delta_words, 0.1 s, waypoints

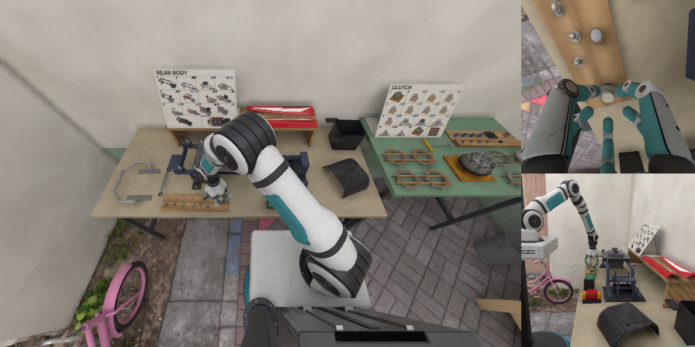R -213 836 398, 0 100 0, 95 0 31, 50, tips 0 -33 146, 31 -10 147, 20 27 147, -19 27 146, -31 -10 147. Base. Head 0 57. Camera 906, 0 84 54, 100 0 0

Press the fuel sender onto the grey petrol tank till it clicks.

R left 1 down 23 away 1 close 16t500507500i490503499m494492499r505493500l508502500 B500500500 E498501
